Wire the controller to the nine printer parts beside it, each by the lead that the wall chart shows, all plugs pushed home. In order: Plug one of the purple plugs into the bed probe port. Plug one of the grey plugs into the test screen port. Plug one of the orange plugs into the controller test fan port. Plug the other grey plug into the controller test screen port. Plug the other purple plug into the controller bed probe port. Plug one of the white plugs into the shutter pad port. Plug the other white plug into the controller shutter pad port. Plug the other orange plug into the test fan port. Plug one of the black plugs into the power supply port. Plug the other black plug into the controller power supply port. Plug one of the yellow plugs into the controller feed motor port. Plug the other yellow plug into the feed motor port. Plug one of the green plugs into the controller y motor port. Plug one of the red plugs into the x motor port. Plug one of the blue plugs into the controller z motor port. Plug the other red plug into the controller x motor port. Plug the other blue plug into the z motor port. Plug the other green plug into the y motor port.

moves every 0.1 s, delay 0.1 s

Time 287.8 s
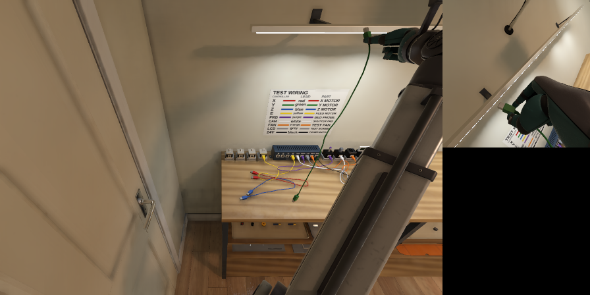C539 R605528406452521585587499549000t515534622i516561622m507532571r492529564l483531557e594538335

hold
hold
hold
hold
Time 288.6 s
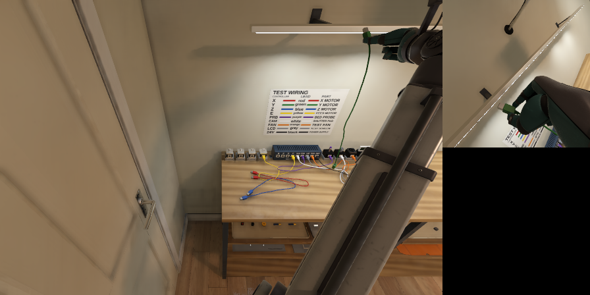C539 R605528405452521585587500549000t515534622i516561622m507532571r492529564l483531557e593538335

R484540499500505500500
R497539500499505500500t501510497i501492498
R509537500499505500500t501509497i501493498
R517537501499505500500t501510497i501491498m500500499
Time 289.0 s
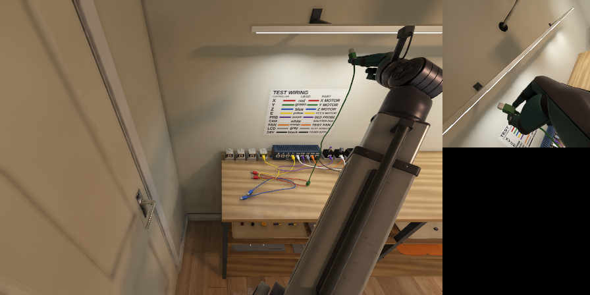C539 R600544405458521588590500543000t515535622i516561622m507532571r492529564l483531557e585553333

R522536501499505500500t501512496i502489497l501500500
R526536501499506500500t501513495i502487496
R529536501498507499500t502515495i503485496
R532535501497508499500t502516493i502483495
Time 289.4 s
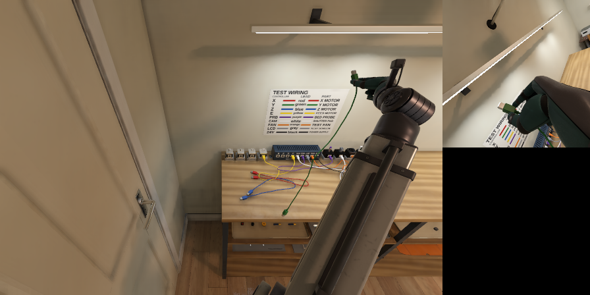C539 R611562404465521591594500535000t515535622i516561622m507532570r492529564l483531557e590569332

R532533501497508500500
R531533502498508500500
R532535506498508499500i503483495
R532536510497509499500
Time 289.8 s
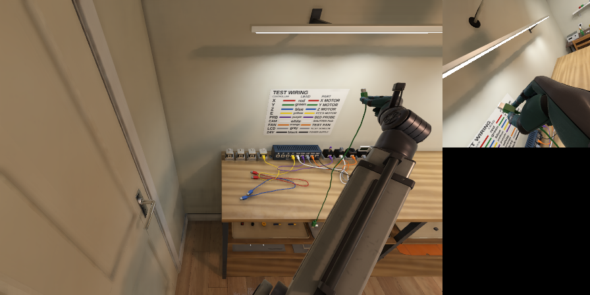C539 R624575405474524594597500526000t515536622i516561622m507532570r492529564l483531557e595577333

R533538515495510499500
R532540519495510499500
R528541522495509499500
R522541525494508499500
